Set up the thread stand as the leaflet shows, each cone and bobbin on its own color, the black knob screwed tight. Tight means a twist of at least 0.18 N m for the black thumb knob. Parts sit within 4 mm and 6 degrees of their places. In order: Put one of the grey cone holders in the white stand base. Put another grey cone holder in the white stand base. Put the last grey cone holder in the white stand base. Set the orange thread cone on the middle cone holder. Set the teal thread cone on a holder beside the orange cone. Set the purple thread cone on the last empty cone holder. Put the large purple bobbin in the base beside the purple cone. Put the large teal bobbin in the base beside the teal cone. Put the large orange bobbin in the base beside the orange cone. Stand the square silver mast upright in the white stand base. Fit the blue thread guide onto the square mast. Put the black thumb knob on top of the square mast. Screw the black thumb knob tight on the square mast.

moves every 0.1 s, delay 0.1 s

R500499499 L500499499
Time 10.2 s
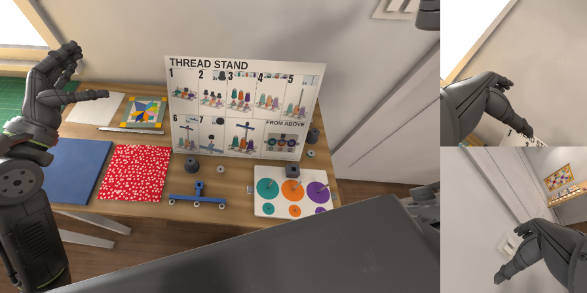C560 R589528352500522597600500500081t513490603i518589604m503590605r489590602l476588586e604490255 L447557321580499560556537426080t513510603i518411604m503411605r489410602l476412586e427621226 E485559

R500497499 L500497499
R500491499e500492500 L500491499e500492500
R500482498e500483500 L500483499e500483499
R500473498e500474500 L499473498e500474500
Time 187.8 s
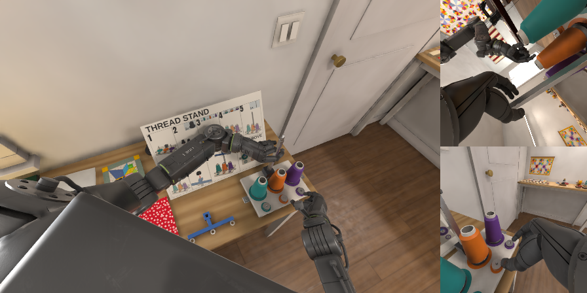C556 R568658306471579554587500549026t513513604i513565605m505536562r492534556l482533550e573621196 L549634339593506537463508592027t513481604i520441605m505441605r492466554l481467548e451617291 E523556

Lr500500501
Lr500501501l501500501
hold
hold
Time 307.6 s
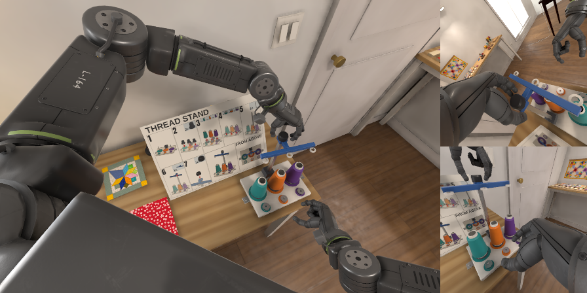C556 R561646291449576540562500578025t512513604i512564605m505536563r492534555l482533550e626574227 L550618339500600500401500513042t513488605i520434606m505433606r492466555l482467549e459547332 E523556

Ll501500501
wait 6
L499499499499498500500
L499499499499488500500e505485499
L499499499500476500500
L499499499500466501500e512466496
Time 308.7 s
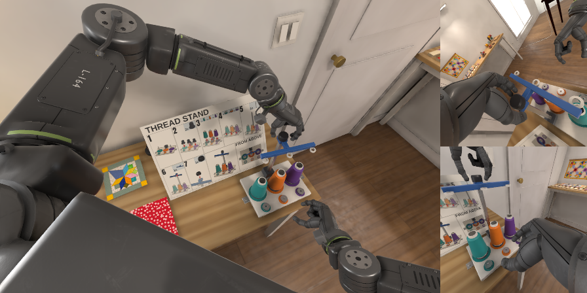C557 R561645291449576540562500578025t512513604i512564605m505536563r492534555l482533550e626574227 L550618339500600500400500508042t513488605i520434606m505433606r492466555l482467550e459546332 E523556

L499499498500464500500
L499499498500472499500
L499499498500482499500
hold
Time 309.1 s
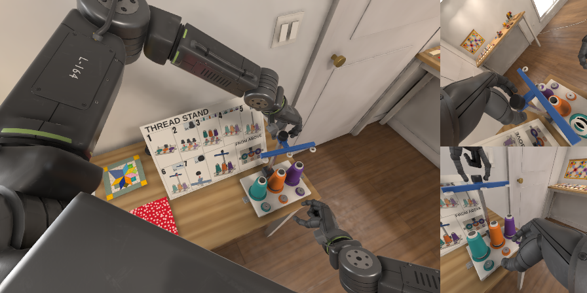C556 R561645292449576540562500578025t512513604i512564605m505536563r492534555l482533550e626574227 L550618339499600500403499475042t513488605i520434606m505433606r492466555l482467550e462537332 E523556

L499499500t500497500i500503500m500504500
Lt500495500i500505500m500506500
Li500505500
Lt499495500i500506500m500506500
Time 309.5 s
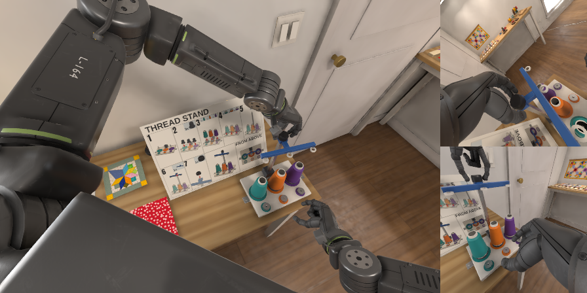C557 R561645291449576540562500578025t512513604i512564605m505536563r492534555l482533550e626574227 L550618339500600500405499470035t513485605i520437606m505438606r492466555l482467550e462537331 E523556

Lt499495500i500506500m500506500
Li500506500m500506500
Lt500495500i500506500m500506500
Lt500498499i500502499m500502499
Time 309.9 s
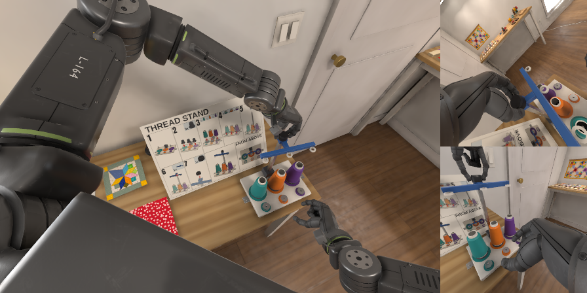C556 R561645292449576540562500578025t512513604i512564605m505536563r492534555l482533550e626574227 L550618339500600500405499470025t512482605i520444606m505444606r492466555l482467550e462537331 E523556

Lt501489497i499504498m500505497r500500499l500500499
Lt502480494i499508497m500508496r500500497l500500498
L499499499500501500500t503476492i499511497m500511495
L499499499500506500500t502477493l500500498e499504501
L499499499500512500500t502478493r500500498l501500498e497506501
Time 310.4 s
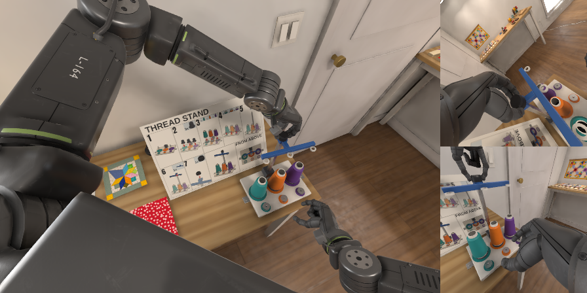C557 R561645291449576540562500578025t512513604i512564605m505536563r492534555l482533550e626574227 L550618339499600500405499470022t513479604i520444605m506445605r492466553l482467548e462537331 E523556

L499499499500517500500r500500498
L499499499500520499500r499500498l500500498
L499499498500521499500
L499499498500521499500t500478493i498512496m499509496r500500498l500500498
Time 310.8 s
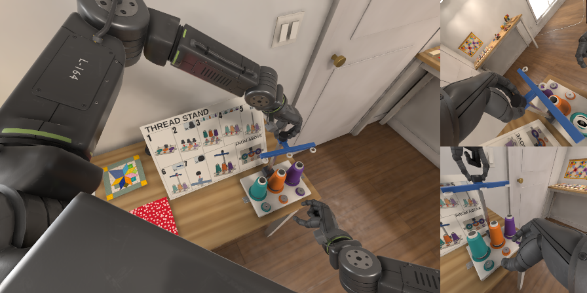C557 R561645291449576540562500578025t512513604i512564605m505536563r492534555l482533550e626574227 L550618339499600500401499484022t514479604i521443605m506445605r492466551l483467546e461539332 E523556

L499499498500521499500
L499499499500520500500
L499499498500516500500t497478493m500508497r500499498l500499499
hold
